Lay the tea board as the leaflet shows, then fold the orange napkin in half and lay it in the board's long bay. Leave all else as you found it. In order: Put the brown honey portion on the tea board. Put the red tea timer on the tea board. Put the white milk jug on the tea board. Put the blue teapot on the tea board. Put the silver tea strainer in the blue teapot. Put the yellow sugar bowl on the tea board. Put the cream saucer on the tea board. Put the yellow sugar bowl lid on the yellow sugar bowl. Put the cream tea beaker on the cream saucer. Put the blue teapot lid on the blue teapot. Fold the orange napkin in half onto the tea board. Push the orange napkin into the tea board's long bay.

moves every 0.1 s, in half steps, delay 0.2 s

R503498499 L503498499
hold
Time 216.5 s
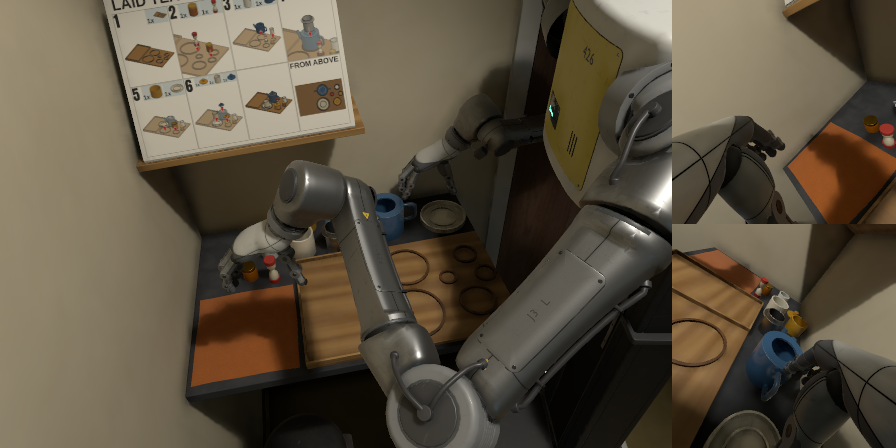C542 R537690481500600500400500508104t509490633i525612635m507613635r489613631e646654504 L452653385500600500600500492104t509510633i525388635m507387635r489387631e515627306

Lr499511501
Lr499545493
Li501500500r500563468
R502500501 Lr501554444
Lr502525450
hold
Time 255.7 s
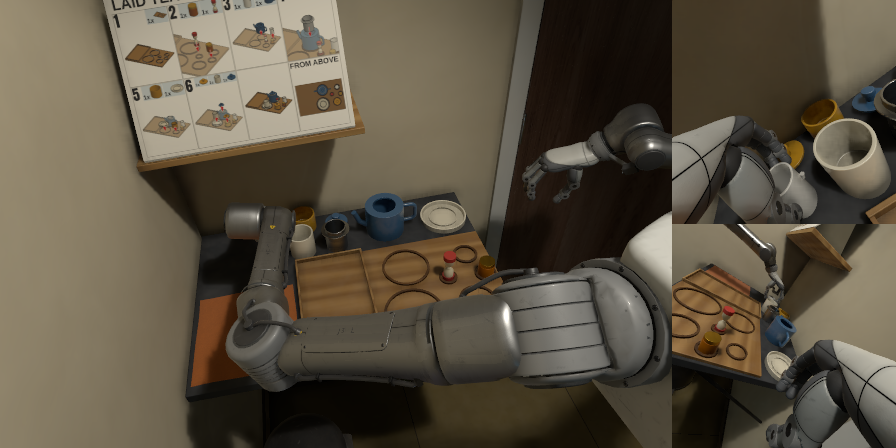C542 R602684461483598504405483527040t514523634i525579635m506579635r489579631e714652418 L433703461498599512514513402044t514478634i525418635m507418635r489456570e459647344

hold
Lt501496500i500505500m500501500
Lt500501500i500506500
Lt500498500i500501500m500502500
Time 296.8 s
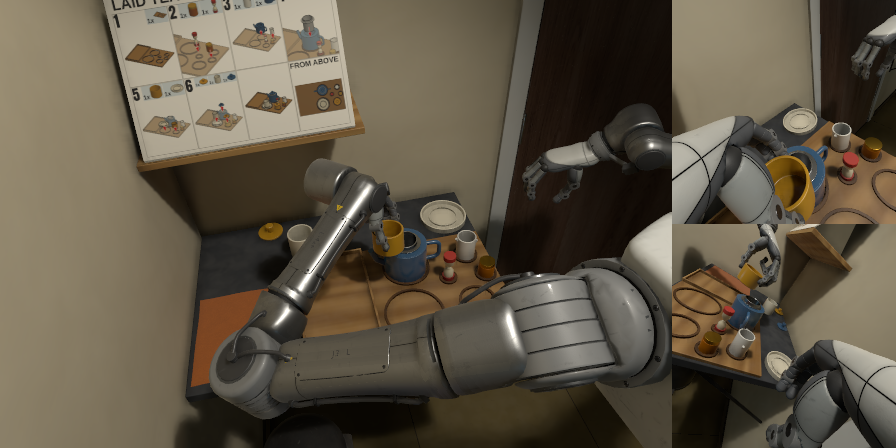C542 R602684461483598504405483527040t514523634i525579635m506579635r489579631e714652418 L511674426531593480472489405060t512489634i526414635m507411635r489453560e455645333

L569520463501536496500t500484499
L570526466501532496500t500484499
L573528469501530496500t500484499
L581536472506530496500t500484499
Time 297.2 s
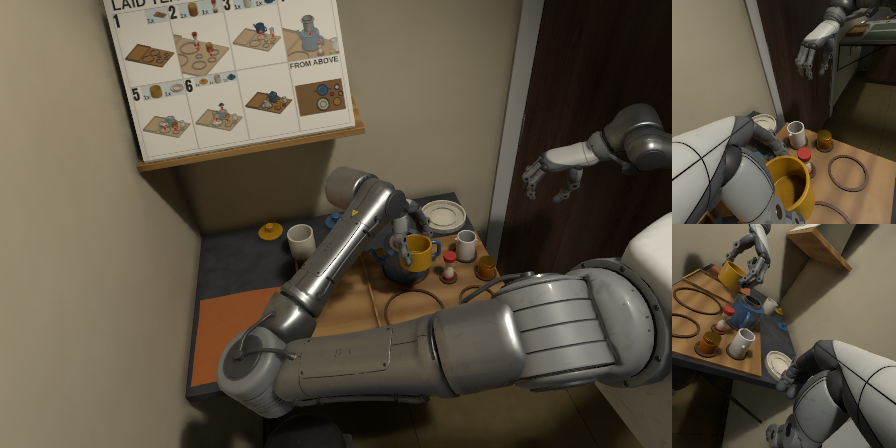C542 R602684461483598504405483527040t514523634i525579635m506579635r489579631e714652418 L528680417526592472445490417061t512489634i526414635m507411635r489453560e458649335

L589544472508532496500t500484499
L592550475508530496500t500484498m500508498
L586550480510526495500t500484498e545560523
L568544484508518496500t500484499
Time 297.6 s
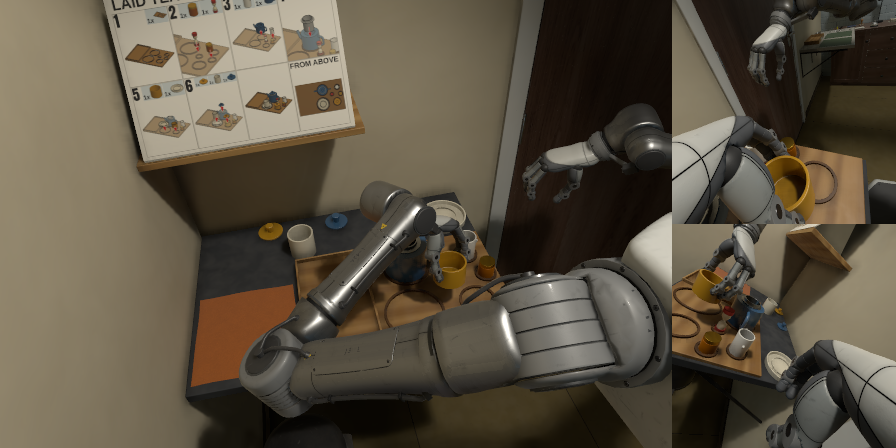C542 R602684461483598504405483527040t514523634i525579635m506579635r489579631e714652418 L544689413522593471429495430061t512489634i526414635m507411635r489453560e464659341

L546536488505512497500t500484499
L523528493t500484499
L510522495503502499500t500484499
L503514497t500484499
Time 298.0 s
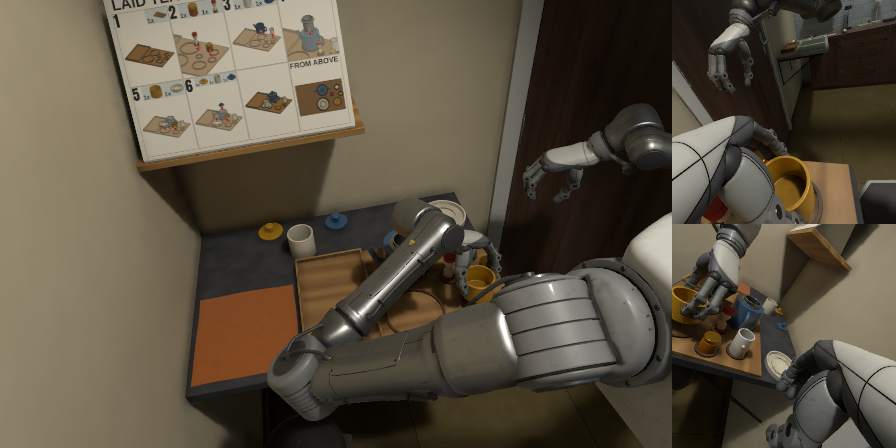C542 R602684461483598504405483527040t514523634i525579635m506579635r489579631e714652418 L555697411521594473422499438060t512490634i526414635m507411635r489453560e471668342

Lt500484499
Lt500484499
Lt500484499
Lt500484499
Lt500484499
L499496497t500484499
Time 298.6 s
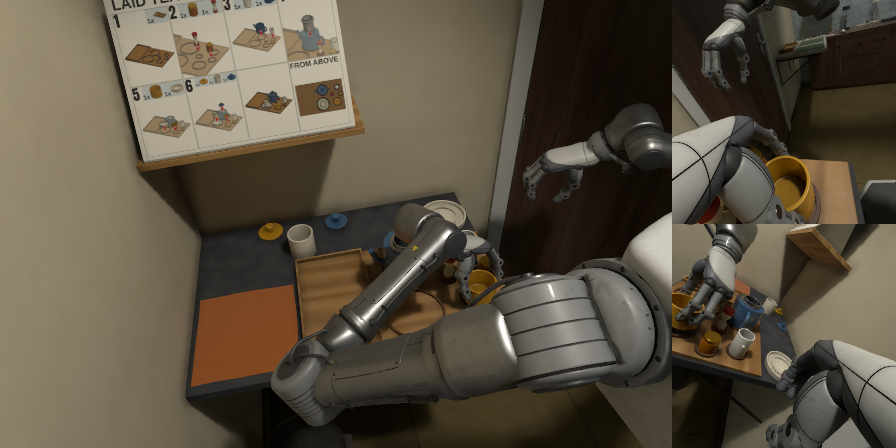C542 R602684461483598504405483527040t514523634i525579635m506579635r489579631e714652418 L555699410521594473422500438061t512490634i526414635m507411635r489453560e471669341

Lt500483499
Lt501483499
Lt501484499
Lt501484499
Lt501484499
L500502500t501484499
L500510500t501484499i498507500
L501518498t501484499
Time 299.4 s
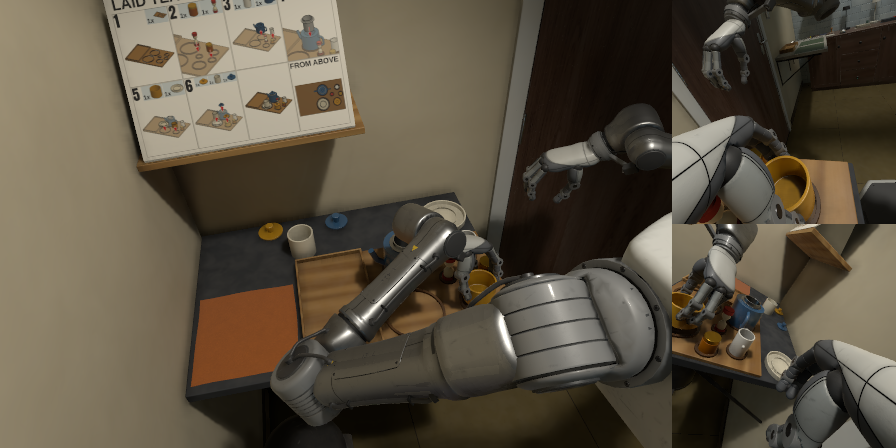C542 R602684461483598504405483527040t514523634i525579635m506579635r489579631e714652418 L555699411521594473422500438060t512490634i526414635m507411635r489453560e471669341

L501520498t501484499
L499516497t501484499
Lt501484499
Lt501484499
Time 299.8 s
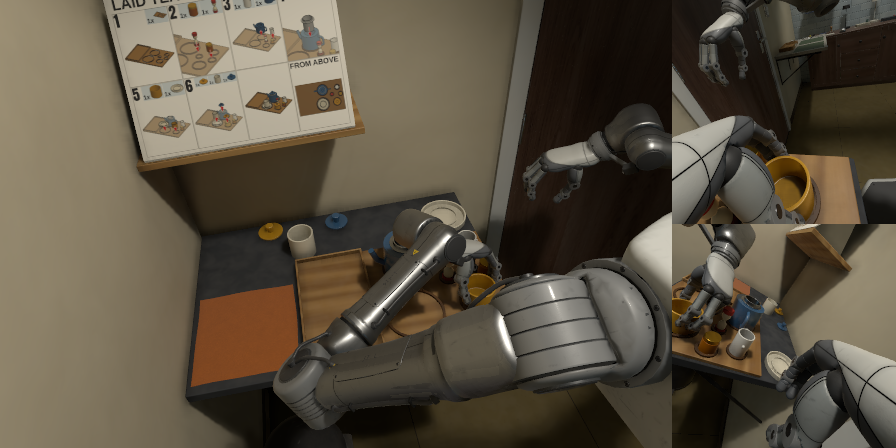C542 R602684461483598504405483527040t514523634i525579635m506579635r489579631e714652418 L555704411521594473422500438061t512489634i525414636m507411635r489453560e472670340

L501500498t501484499
Lt501484499
Rt500498500i500504500m500501500 Lt501484499
Rt497484502i501521499m500512500r500505500 Lt501484499
Rt494462497i501542491m500533496r500518499 Lt501484499
Rt493450487i500548484m500548487r500545490 Lt501484499i500507499
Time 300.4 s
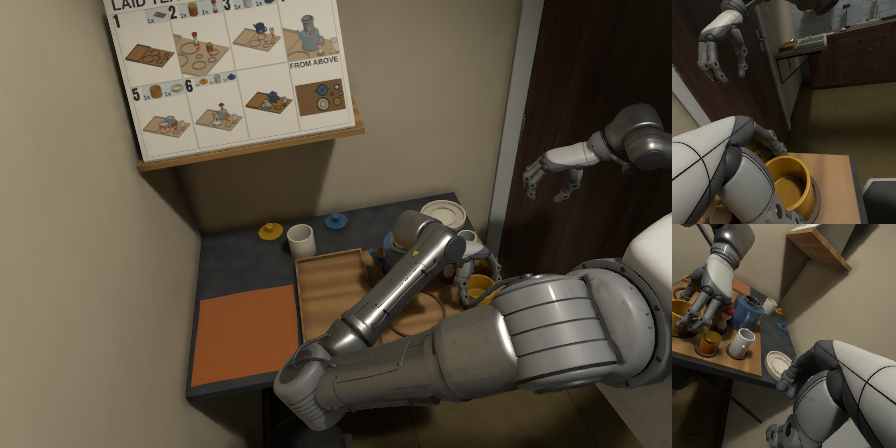C542 R602684461483598504405483527042t514522634i525581635m506579635r489579631e714652418 L555704411521594473422500438061t512489634i525414636m507411635r489453560e472670340

Rt495455480i499539481m500549479r500553481 Lt500484499
Rt497473483i499522485m500531482r500543478 Lt500484499
Ri500512490m500515488r500522485 Lt500484498
Rm500505495 Lt500484498m499507499
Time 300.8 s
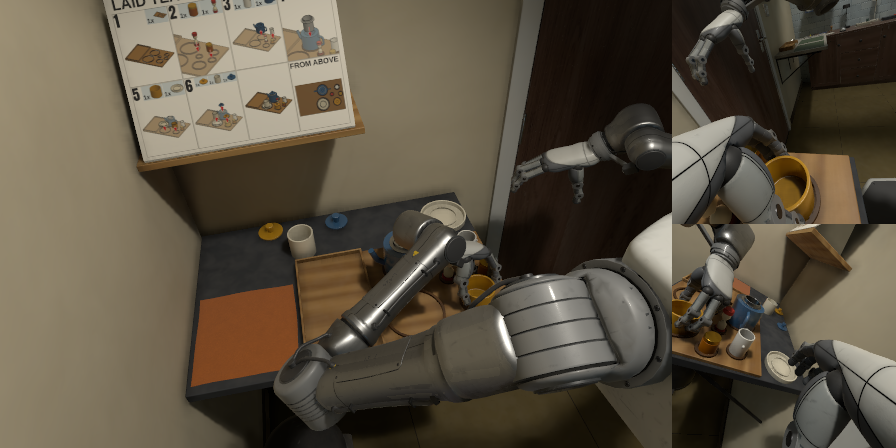C542 R602684461483598504405482527104t507477626i525635619m507633620r489629619e714652418 L555704411521594473422500438061t512489634i526414635m507411635r489453560e472670340

Rt500497495 Lt500484498
Lt500484499
Lt500492500i499504500m500504500
Rt500499499 Lt500500501i501500500m501500500
Lt500501500i500499500
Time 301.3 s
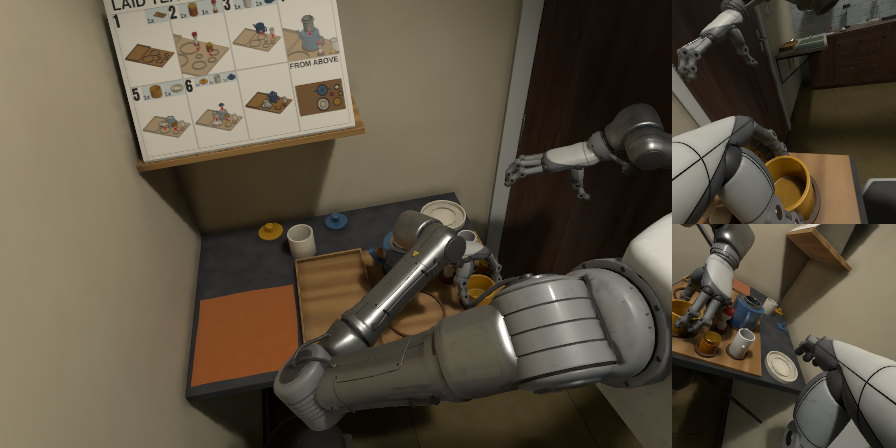C542 R602684461483598504405482527104t506462615i525642611m507642612r489643608e714652418 L555704411521594473422500438062t512490634i526414636m507411635r489453560e472670340

Li500499500m500499500
Lt500500499i500499500m500499500
Lt500501500i500499500m500498500
Lt499504500i500495500m500495500
Lt499506500i500490500m500493500r500502505
Lt499503500i499492500
Lr500501506
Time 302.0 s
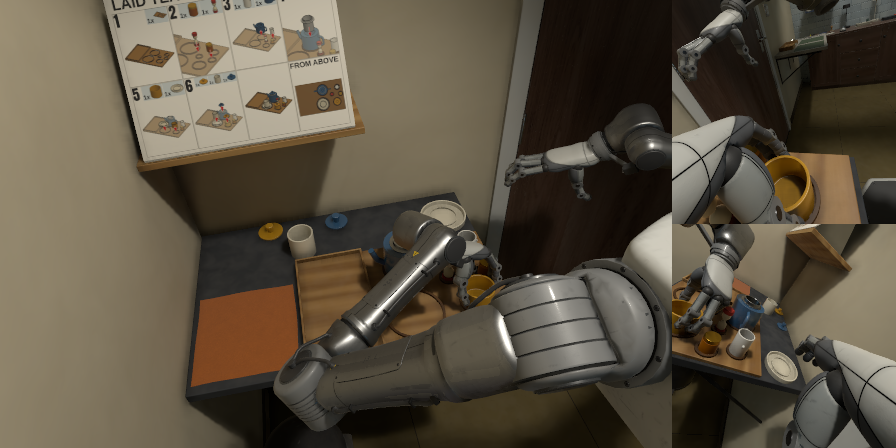C542 R602684461483598504405483527104t506461615i525642611m507642612r489643608e714652418 L555704411521594473422500438070t511494634i526410636m507407635r489453560e472670340

Lt500499500r500501506
Lm499500500r500501505
R491502501t500504503i500496504m500497504r500497503 L501488498r500501504
R476506509501498498500t501507505i500493507m500494507r500493507 L501472498r500501502
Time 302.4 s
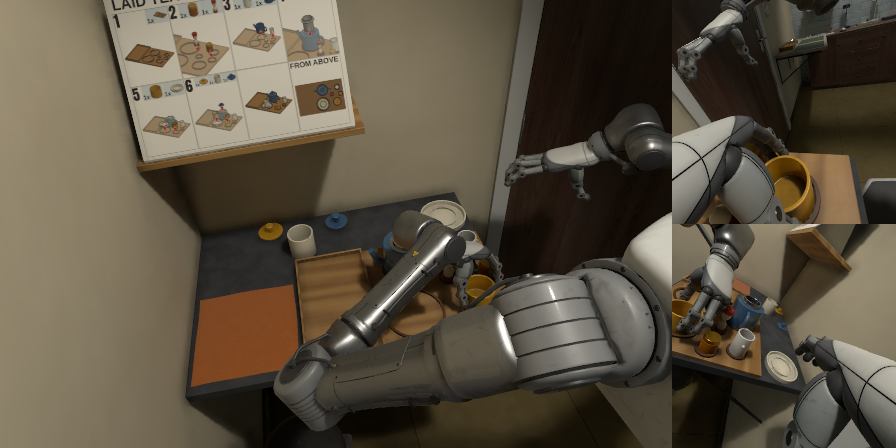C542 R602684461483598504405483527104t506461615i525642611m507642612r489643608e714652418 L555704411521594473422500438077t511496634i525403636m507403635r489455568e472670340

R453512521499498496500t501509509i500490509m500490509r500490509 L494450498
R433520531499498496500t501511509i500489510m500489510r500489510 L485426499502498501500
R419524537499496496500t500503504i500495504m500495504r500495504 L466416502502492501500
R414524539500496494500t500504502i500496504m500495504r500495504 L440422504503484503500
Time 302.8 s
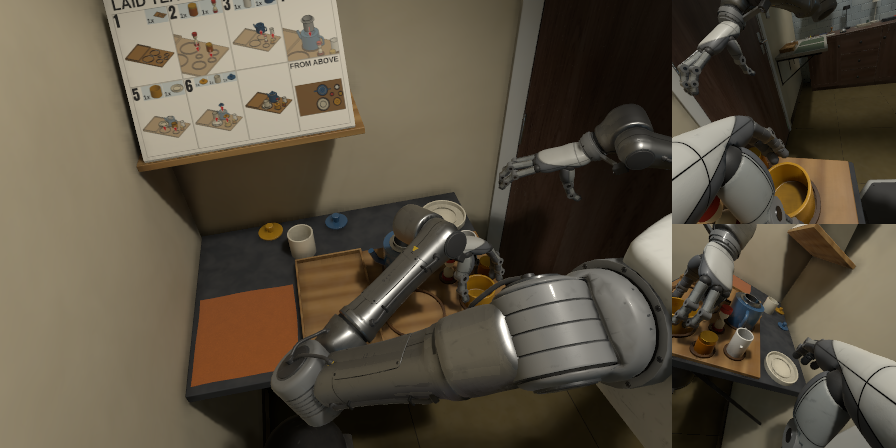C542 R595686465485599504405485526104t506469622i525634619m507634620r489635616e703654424 L555696411521594474422500438077t511496634i525403636m506403635r489457571e469666342

R412524539500498494500i500497503 L421430504506480506500e460448468
R412524539500498494500t500501500i500499500m500499500 L413434503506478506500e460448460
R414524539501496496500t499503502i500496501m500498500r500499501 L410436504506476506500
R413524541501496496500t500499500i500499501m500499501 L412436507506476508500
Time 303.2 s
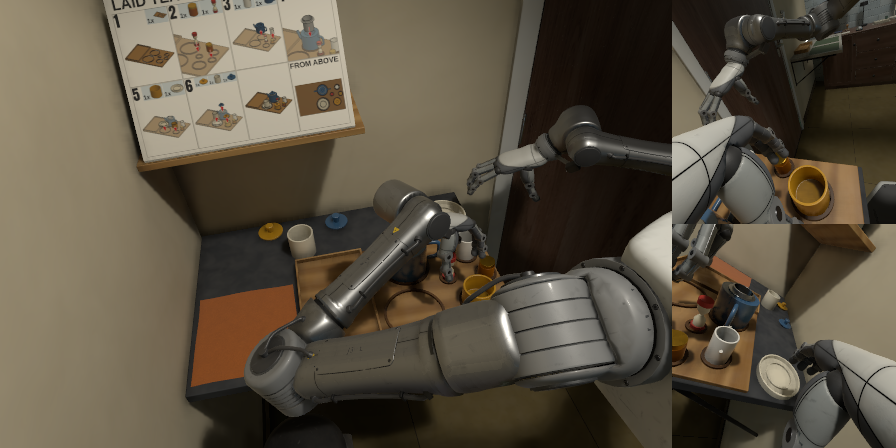C542 R576692474490599502403490524104t507474626i525628625m506628625r489628622e682656433 L541680412521596480430500428077t511496634i525403636m506403635r489457571e460654336

R415526542502498494500t499500500i500501500m500501500 L413436508506478508500
R418524539500498494500t499501500i500498501m500499500 L413436508504478508500
R431520532501498496500t500498498i500499500m500499500 L412436505504476508500
R450514524503498499500t500498499m500501500 L412436505505476510500
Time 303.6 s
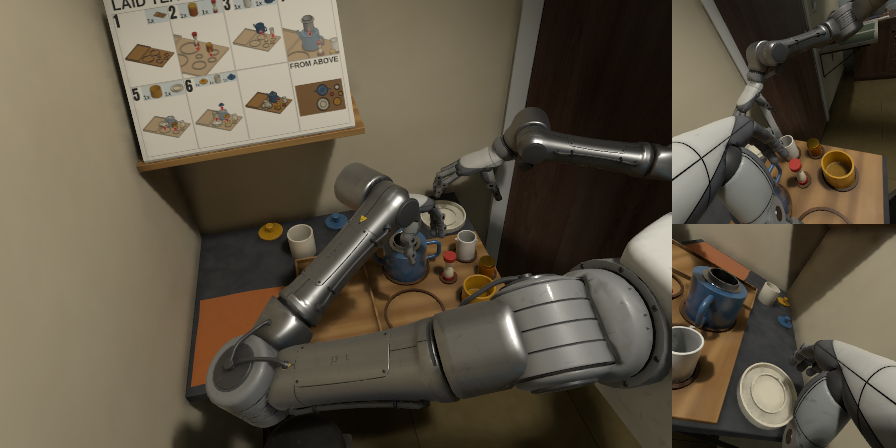C542 R557698483494600500402494521104t507475626i525628625m506628625r489628622e659653438 L521666414519598488444500417077t511496634i525403636m506403635r489457571e453640326

R475506513t499503502i500498502m500499501 L416436506505478510500
R494500504502500501500t500500499i500501500m500500501 L418434507503478509500e490454480
R502498501t500504501i500500499m500499500 L416434506503476509500
Rt499507502i500498500m500499500 L413436508503476511500
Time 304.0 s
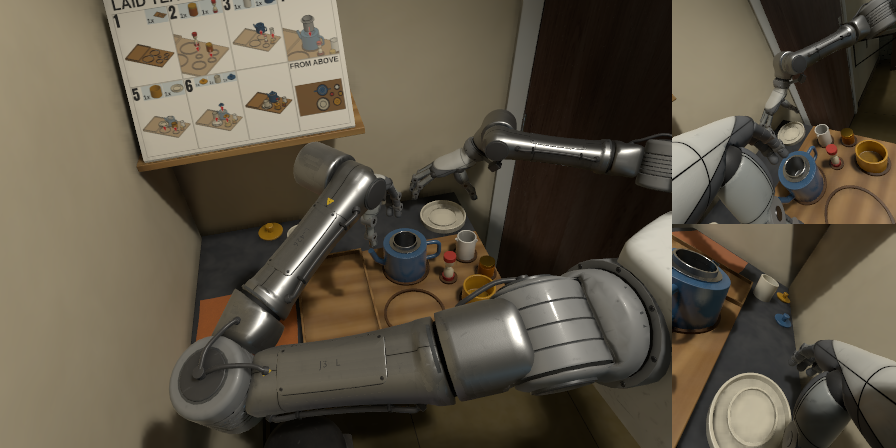C542 R547701487496600500402496520104t507476627i525625627m506627626r489628622e650652438 L501652416514599494459500409077t511496634i525403636m506403635r489457571e449627319

Rt500499499i500501499m500500501 L413438508503476511500
Ri500502500m500501501 L413436508503476511500
L416436506501478511500
L420436508501478511500
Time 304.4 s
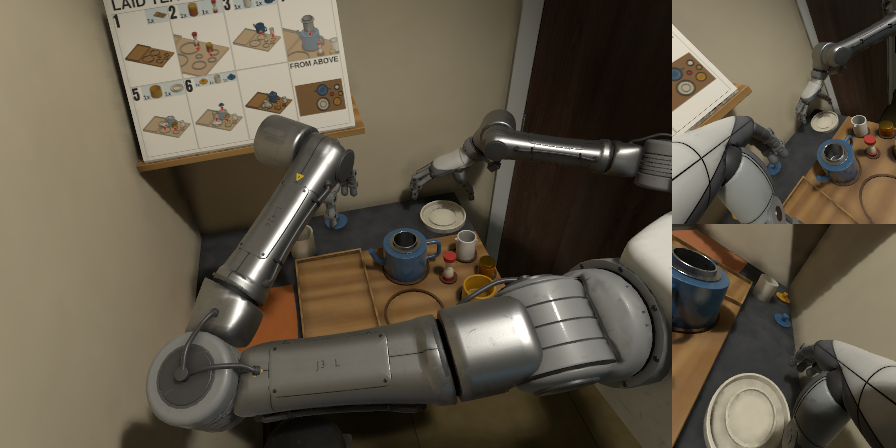C542 R547701488496600501402496520104t507479627i525625626m506627626r489628622e650652438 L481639418508600498477500403077t511496634i525403636m506403635r489457571e448617315

L430446507501480509500
L451462503502486507500
L470476501503492505500
L490488499
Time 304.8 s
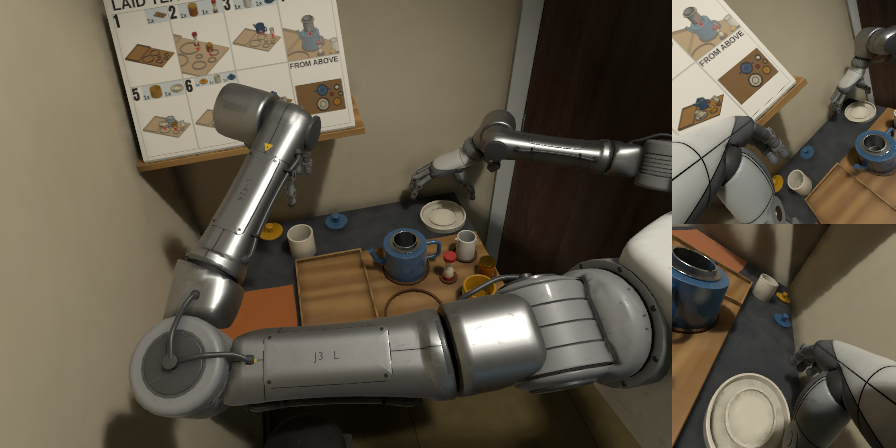C542 R547701488496600501402496520104t507477626i525627626m506628627r489628622e650652438 L463626420501600500493500400077t511496634i525403636m506403635r489457571e448609314

hold
L505498497499500502500
hold
hold
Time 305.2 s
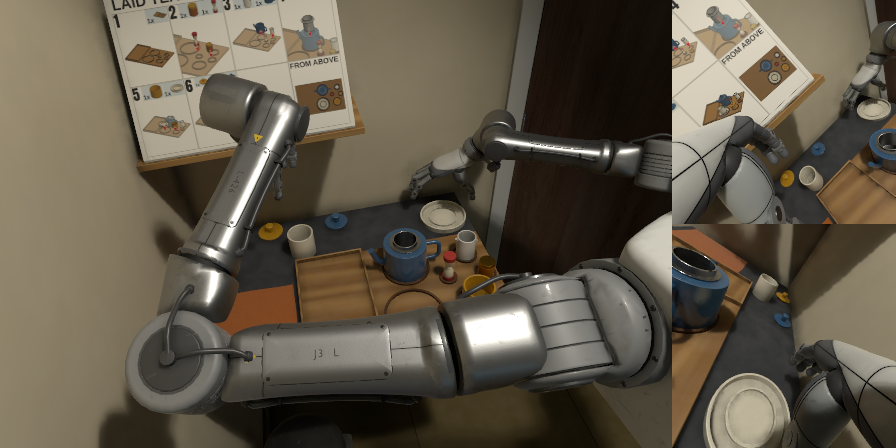C542 R547701488496600501402496520104t507477626i525627626m506628627r489628622e650652438 L461624421500600500494500400077t511496634i525403636m506403635r489457571e448608315

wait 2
R504498499 L505498497
hold
L505498497
hold
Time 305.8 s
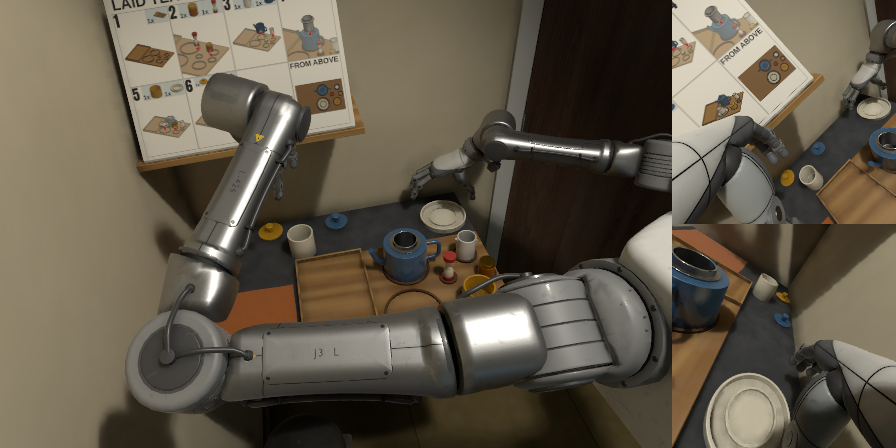C542 R547701488496600501402496520104t507477626i525627626m506628627r489628622e650652438 L461625420500600500494500400077t511496634i525403636m506403635r489457571e448608315

R503498497
R504498495
R501504484
R497510470
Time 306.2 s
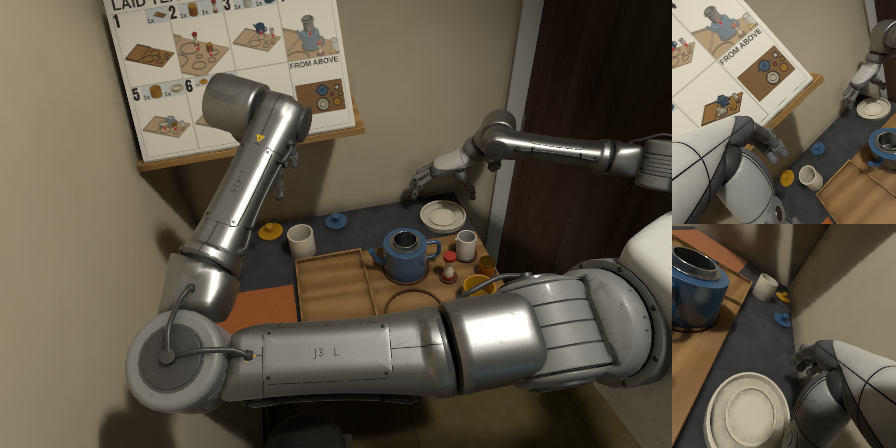C542 R548701488496600501402496520104t507477626i525627626m506628627r489628622e650652438 L461625421500600500494500400077t511496634i525403636m506403635r489457571e448608315

R497520465
R497528470
R500532481
R500528494t500502501i500498502m500497502r500498501
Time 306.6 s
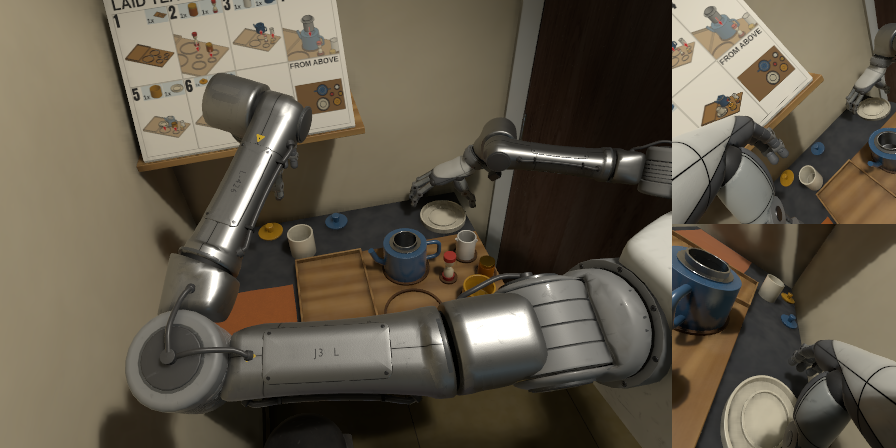C542 R547706481496600501402496520104t507477626i525627626m506628627r489628622e651656436 L462625420500600500494500400077t511496634i525403636m506403635r489457571e448608315

R501520498t500501500i500499500m500498500r500495503
R503512499t500505502i500497502m500497501r500496503
R503504497t500501500i500497502m500498501r500500501
R503500497t500501500i500499500m500499500r500499501
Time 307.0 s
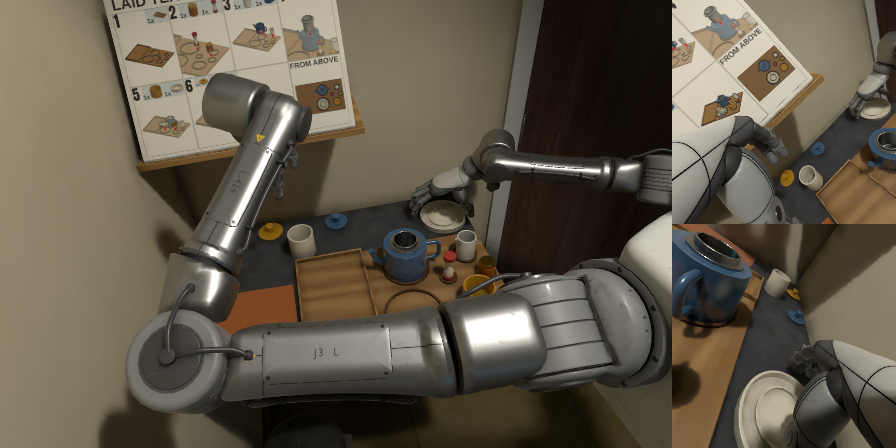C542 R546711481496600501402496520104t507479627i525626627m506625627r489624625e651658435 L461625421500600500494500400077t511496634i525403636m506403635r489457571e448608315

Rt500506502i500496501m500498501
Rt500501500i500497502m500498502r500497502
Rt500504502m500496503r500495503
Rt500498499i500498502m500496503r500495503
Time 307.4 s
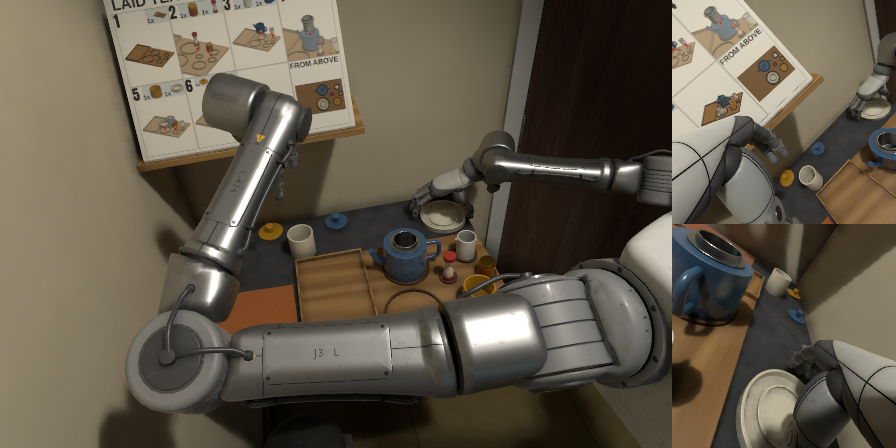C542 R546711481496600501402496520104t508483628i525622628m506623629r489623626e651658435 L461625420500600500494500400077t511496634i525403636m506403635r489457571e448608315

Ri500496503m500495503r500494503
Ri500495503m500495503r500495503
Ri500495503m500495503r500495503
Ri500494503m500495503r500495502
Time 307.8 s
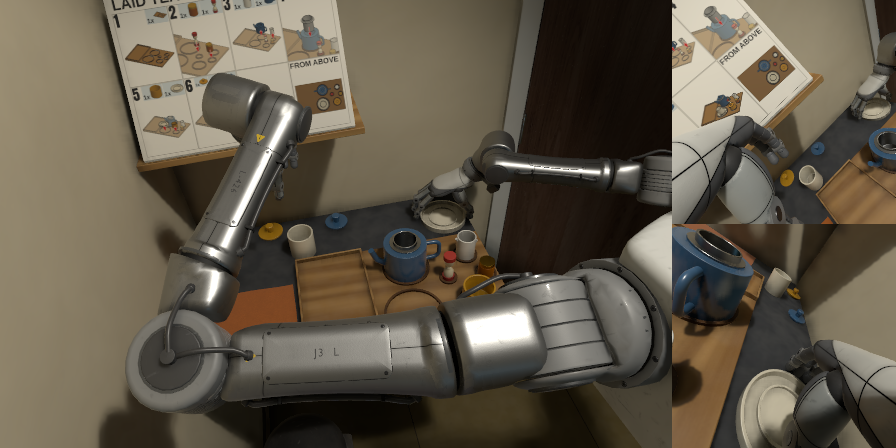C542 R546711481496600501402496520104t508481628i525618632m506617633r489616630e651658435 L461625420500600500494500400077t511496634i525403636m506403635r489457571e448608315

Ri500494503m500500499r500494501
Ri500494502m500501499
Rr500496500
Rt500506502i500499500m500497501r499500500
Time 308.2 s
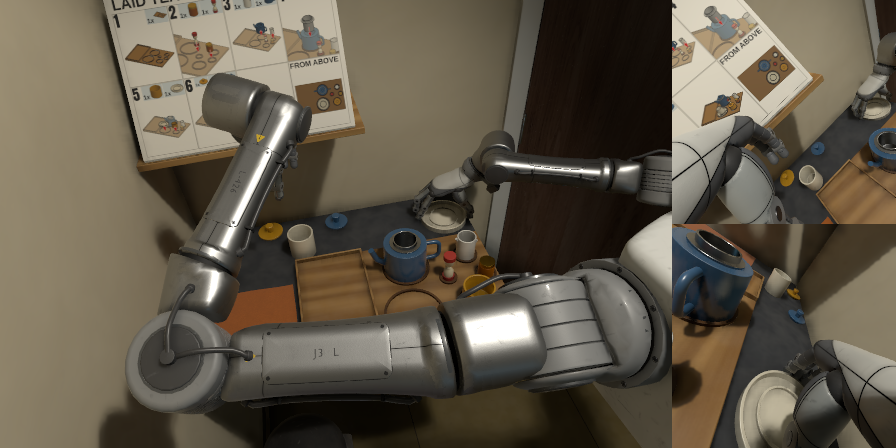C542 R546711481496600501402496520104t508480627i525612635m506616633r489610631e651658435 L461625420500600500494500400077t511496634i525403636m506403635r489457571e448608315

Rt500512504i500497501m500494502r500499500
Rt500516505i500494502m500493502r500498500
Rt499512503i500491502r500497501
Rt499510502i499490503r500496501
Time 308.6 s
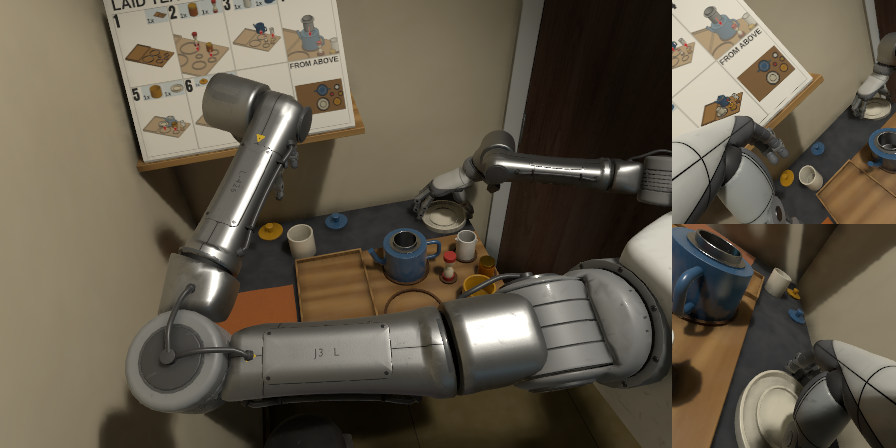C542 R547711481496600501402496520104t508484629i525613635m506615634r489611631e651658435 L462624420500600500494500400077t511496634i525403636m506403635r489457571e448608315

Rt499510502r500495501
Rt499509502r500496501 L503498499
R501498498t499510502
R501482498t498510501r501496501
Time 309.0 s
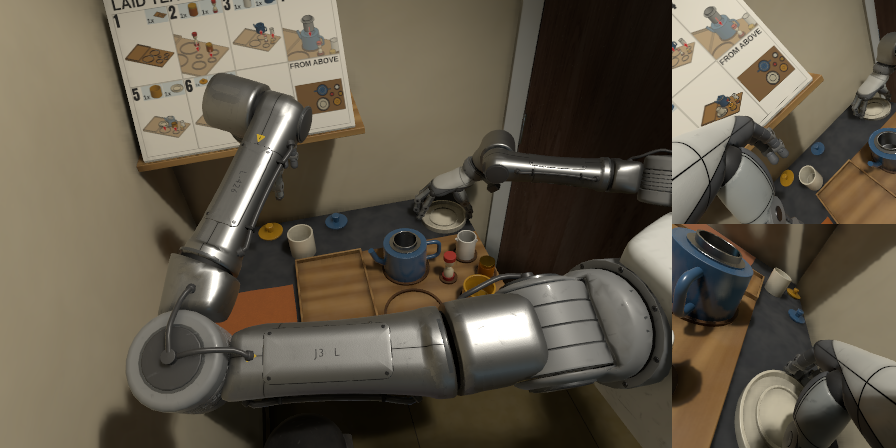C542 R547711481496600501402496520104t508484630i525612635m507615635r488611631e651658435 L462625420500600500494500400077t511496634i525403636m506403635r489457571e448608315

R501460498t498510501r501497501
R503430499t498509501
R503404497t498509501
R502394492t498509501
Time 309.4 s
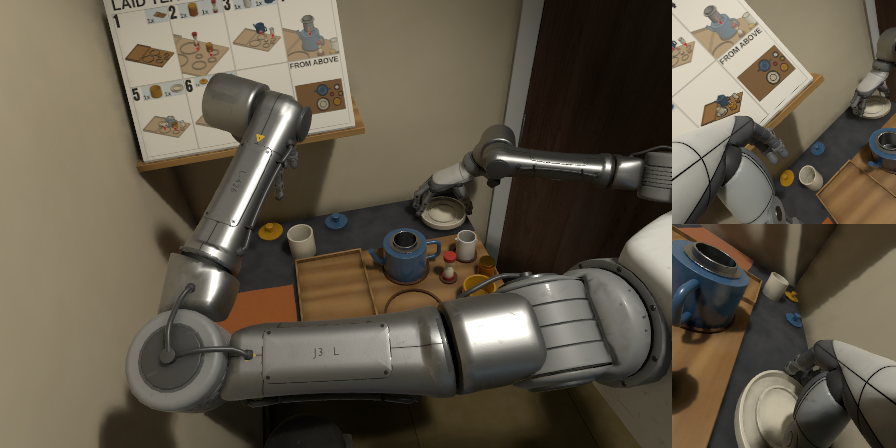C542 R546703481496600501402496520104t508484630i525612635m507615635r489611632e652655437 L461625421500600500494500400077t511496634i525403636m506403635r489457571e448608315

R497400484500498500500t498509501
R488422465500496500500t498509501e494464517
R479446441498492499500t498509501
R473472415498488499500t497509501
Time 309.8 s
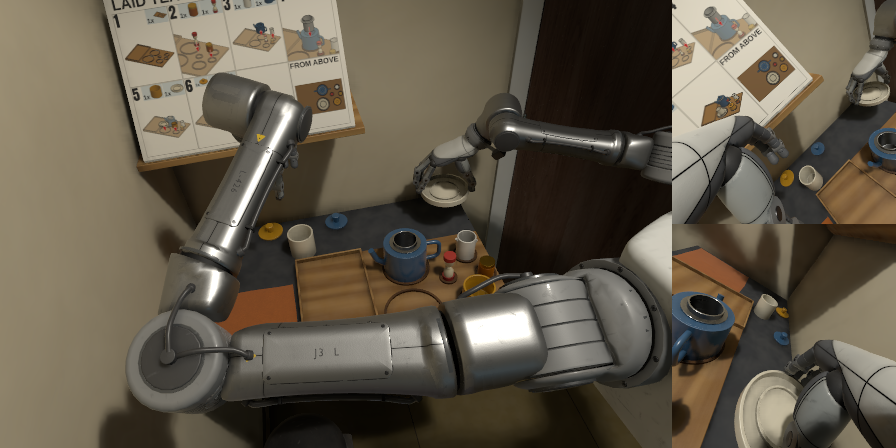C542 R545683477496600501402496518104t508484629i525612635m507615635r489611632e653647441 L462625421500600500494500400077t511496634i525403636m506403635r489457571e448608315

R467486401500488500500t497509501
R467496395500488500500t497508502
R465496394499486502500t497508501
R465498394497486501500t497509501
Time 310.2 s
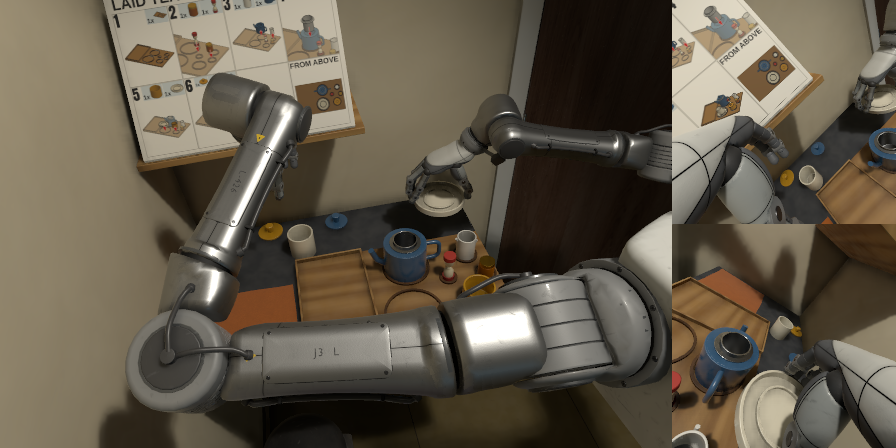C542 R538679457496600501401496510104t508484629i525612635m507615635r489611632e650649440 L461625421500600500494500400077t511496634i525403636m506403635r489457571e448608315

R466496397498486499500t497509501
R465496394500486500500t497509501
R465496394500486500500t497509501
R465496394498486499500t497509501
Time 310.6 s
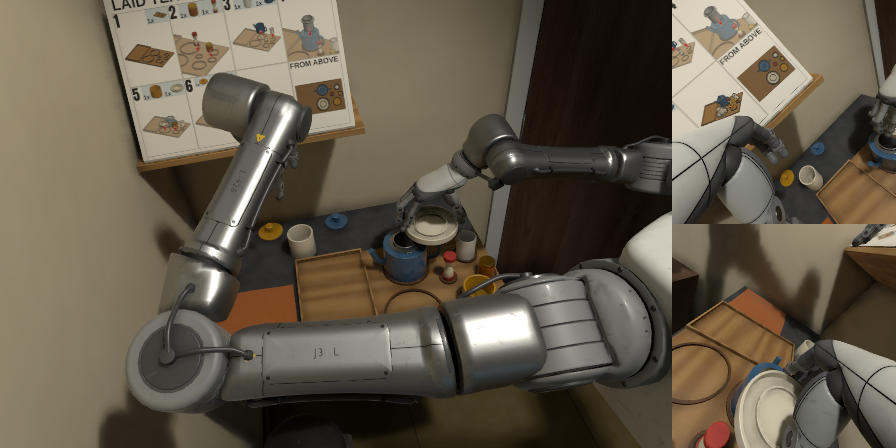C542 R530679434496600500400496499104t508484629i525612635m507614635r489610632e642652437 L461625421500600500494500400077t511496634i525403636m506403635r489457571e448608315

R466496397500486500500t497509501
R469504402499488502500t497509501
R472516413499488502500t497508501
R481544437t497508501
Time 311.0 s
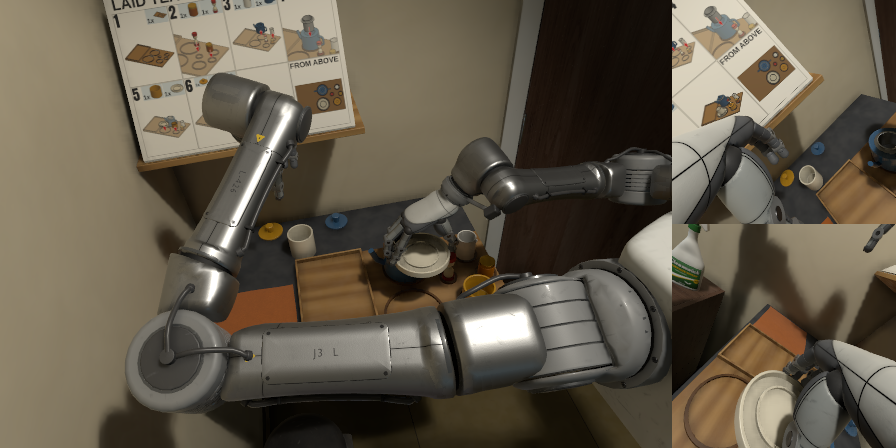C542 R522679412496600500401496490104t508484629i525612635m507615635r489610632e632655433 L461625420500600500494500400077t511496634i525403636m506403635r489457571e448608315

R490568461498496499500t496508502
R498582480t496509502
R504584495t496509502
R504566499t496509501
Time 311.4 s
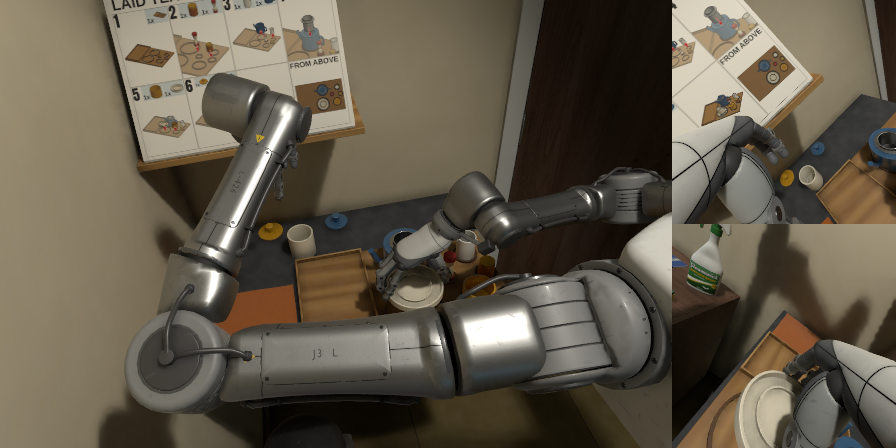C542 R518693402496600499401496486104t508483629i525611635m507614635r489610632e629663427 L461625421500600500494500400077t511496634i525403636m506403635r489457571e447608315

R503540499t496509501
R503516499502498501500t496509501
Rt496508501
Rt496508501
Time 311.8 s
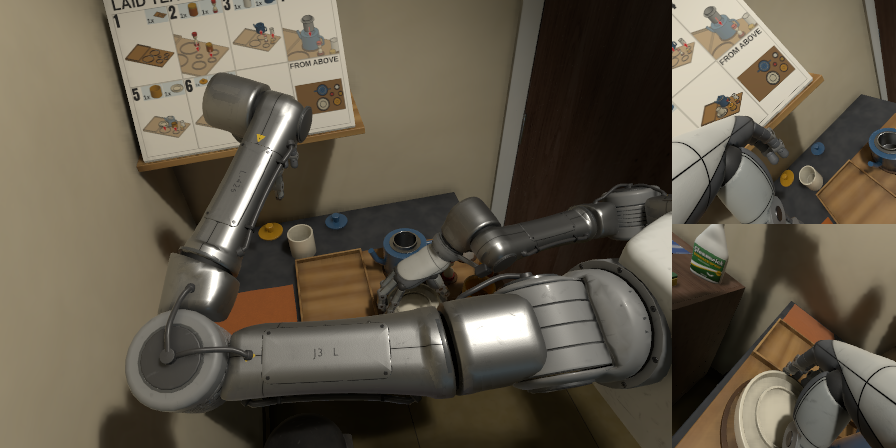C542 R519704402496600499401496485104t508484629i525612635m507614635r489610632e631668424 L462625421500600500494500400077t511496634i525403636m506403635r489457571e448608315

Rt496508501
Rt496508501
Rt496508501
R503502497t496508501
R503508497t496508501
R505514497t496508501
R504518499t496509501
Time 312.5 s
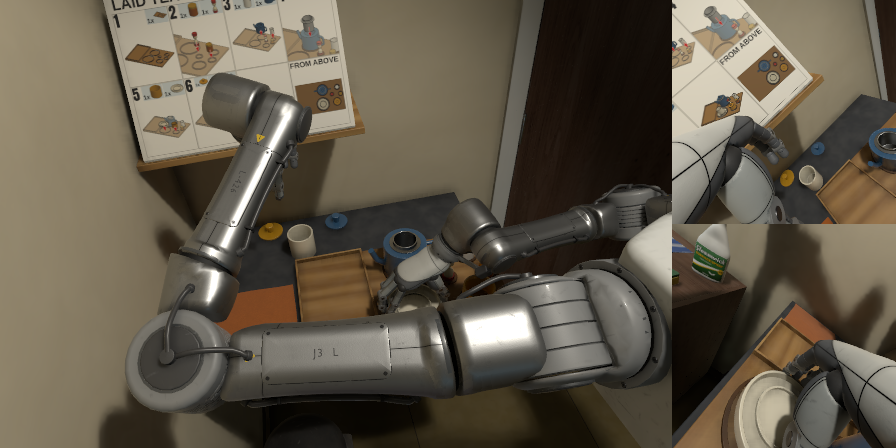C542 R519704402496600499401496485104t508483629i525611635m507614635r489610632e631668423 L461625421500600500494500400077t511496634i525403636m506403635r489457571e448608315

R503516499t496509501i499491502r501497501
Rt496508501
Rt496508501
R503498499t496508501
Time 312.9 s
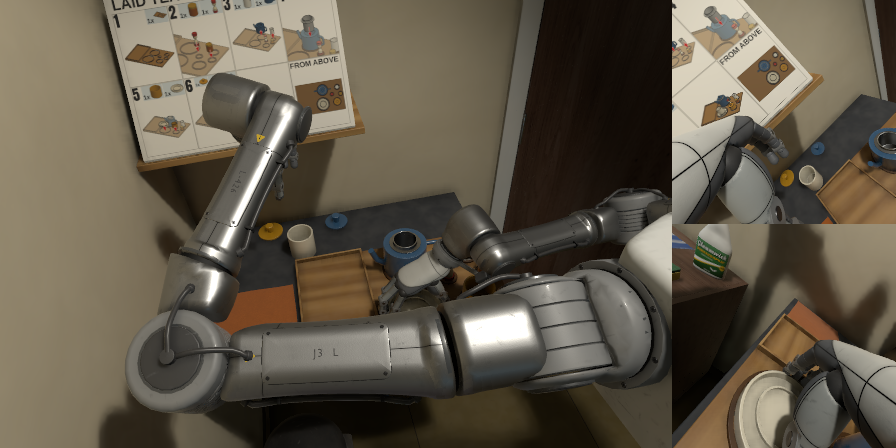C542 R519708402496600499401496485104t508484629i525612635m507614635r489611632e632670422 L462625421500600500494500400077t511496634i525403636m506403635r489457571e447608315

Rt496508501
Rt496508501
Rt496508501
Rt496508501
R502498501t496508501
Rt496508501
Rt496508501
Rt496508501
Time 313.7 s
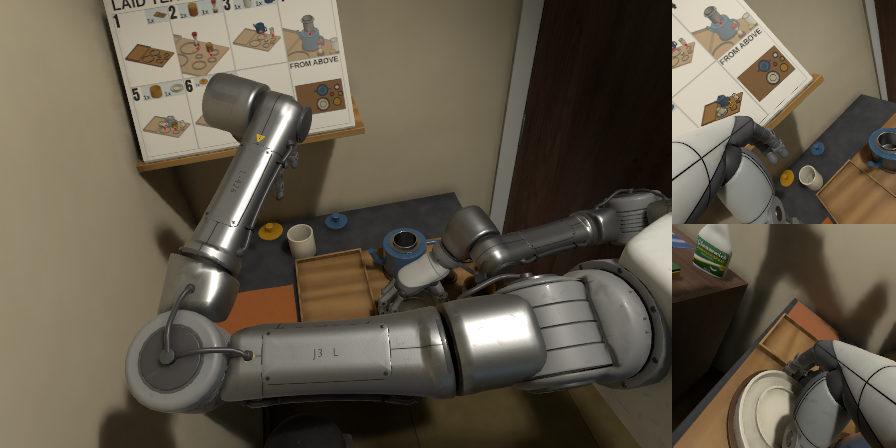C542 R519708403496600499401496485104t508484629i525612635m507614635r489611632e632670422 L461625421500600500494500400077t511496634i525403636m506403635r489457571e447608315

R503500499t497506501i500493502m500496500r501498500
Rt499502501i500498501m500499500r500499500
Rt500499500i500501500m500501500r500501500
Rt500499499
Rm500501499r500501500
Rt500499499i500501500m500501499r500501499
Rt500497499i500503499m500503498r500503498
